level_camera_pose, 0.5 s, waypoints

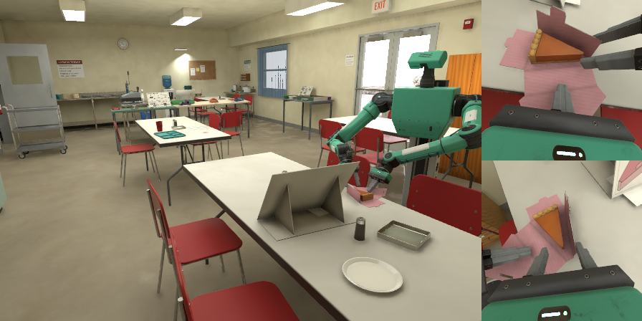R 590 594 1562, 7 75 -65, -99 0 -11, 57. L 686 627 1553, -63 72 -30, -43 0 90, 0. Base. Camera 1394, -1 27 96, 100 2 0
R648648641507575435401500489057 L671657638437572470457500590000 B500500500

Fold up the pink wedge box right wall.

R642650640508571430401500489013 L671659638438572471457499590000
